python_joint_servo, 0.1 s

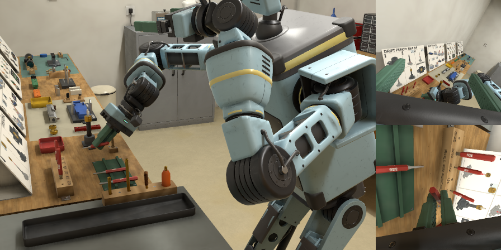R joints 107 55 -98 128 35 -73 -25, 525 -221 97, 70 1 -71, 67 33 66, 9. L joints 94 33 -22 131 -107 68 37, 416 66 494, 50 -86 -7, -85 -51 15, 110. Torso joints 442. Base. Camera 710 1072 618, -32 -88 -34, -94 34 0
right.servo_j([1.864, 0.953, -1.711, 2.231, 0.608, -1.272, -0.437])
right.gripper.move(0.009)
left.servo_j([1.649, 0.568, -0.387, 2.285, -1.863, 1.186, 0.648])
left.gripper.move(0.110)
torso.move(0.442)
base.move(0.000, 0.000, 0.000)

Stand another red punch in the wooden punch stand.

right.servo_j([1.796, 0.872, -1.608, 2.175, 0.617, -1.326, -0.024])
right.gripper.move(0.000)
left.servo_j([1.643, 0.570, -0.386, 2.286, -1.864, 1.184, 0.646])
torso.move(0.443)
